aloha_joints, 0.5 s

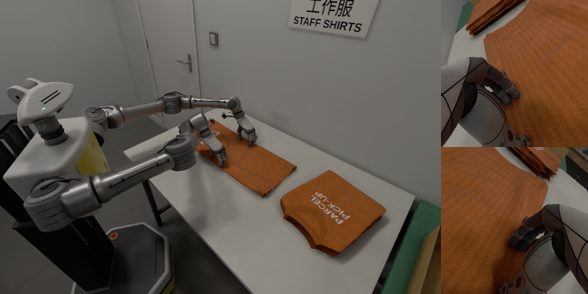R joints 96 -1 -91 69 75 -103 147, 634 159 19, 4 1 -100, 52 -85 1, 55, tips 13 14 134, 25 86 135, 7 86 135, -12 86 131. L joints 72 45 -60 54 106 -61 -44, 819 270 19, 1 -1 -100, -52 85 -2, 56, tips 13 -14 134, 25 -86 135, 7 -86 135, -11 -86 132. Torso joints 593. Base. Camera 467 -679 792, 16 76 -63, 97 -22 -2
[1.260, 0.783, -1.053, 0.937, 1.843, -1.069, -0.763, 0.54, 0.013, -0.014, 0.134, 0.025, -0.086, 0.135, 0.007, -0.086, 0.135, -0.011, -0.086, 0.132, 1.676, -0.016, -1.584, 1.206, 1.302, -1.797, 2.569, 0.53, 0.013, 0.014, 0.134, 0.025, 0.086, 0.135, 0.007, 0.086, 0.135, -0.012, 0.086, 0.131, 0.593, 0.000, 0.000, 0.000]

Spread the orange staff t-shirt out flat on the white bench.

[1.247, 0.797, -1.049, 0.950, 1.846, -1.070, -0.767, 0.39, 0.014, -0.021, 0.134, 0.025, -0.077, 0.135, 0.007, -0.077, 0.135, -0.011, -0.075, 0.132, 1.675, -0.036, -1.583, 1.189, 1.302, -1.798, 2.571, 0.39, 0.014, 0.022, 0.134, 0.025, 0.077, 0.135, 0.007, 0.078, 0.135, -0.012, 0.076, 0.131, 0.593, 0.000, 0.000, 0.000]
